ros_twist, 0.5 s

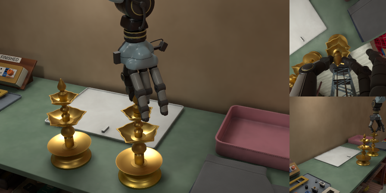R 618 4 282, 0 0 -100, -15 -99 0, 21, tips 0 -24 176, 30 94 176, 0 21 177, -30 95 176. Base. Camera 47 -746 780, 55 69 -46, 78 -63 -2

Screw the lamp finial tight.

twist: {linear: {x: -0.002, y: 0.001, z: 0.000}, angular: {x: 0.01, y: 0.01, z: -1.70}}
gripper: {position: 0.007}
thumb: {thumb_x: 0.000, thumb_y: 0.000, thumb_z: 0.000}
index: {index_x: 0.000, index_y: 0.000, index_z: 0.000}
middle: {middle_x: 0.000, middle_y: 0.000, middle_z: 0.000}
ring: {ring_x: 0.000, ring_y: 0.000, ring_z: 0.000}
cmd_vel: {linear: {x: 0.000, y: 0.000}, angular: {z: 0.000}}
